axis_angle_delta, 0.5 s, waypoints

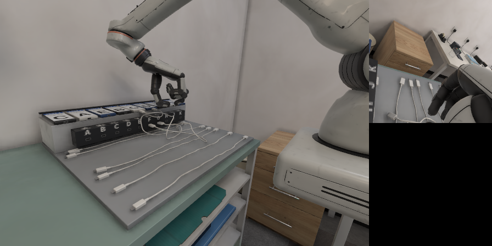R 594 54 127, -14 -11 -98, -52 -83 17, 4, tips 24 48 155, 26 85 157, 9 62 105, -14 57 94, -30 55 85. Base. Camera 123 546 254, 62 -74 -27, -76 -65 5

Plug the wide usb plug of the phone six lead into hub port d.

position: -4.9 -3.5 -1.0; rotation: -0.02 -0.01 -1.00 21.7; gripper: 0.4; thumb: 0.0 0.0 0.0; index: -0.1 0.0 0.0; middle: 0.0 0.0 0.0; ring: 0.0 0.0 -0.1; little: 0.0 0.0 0.0
base: 0.0 0.0 0.0
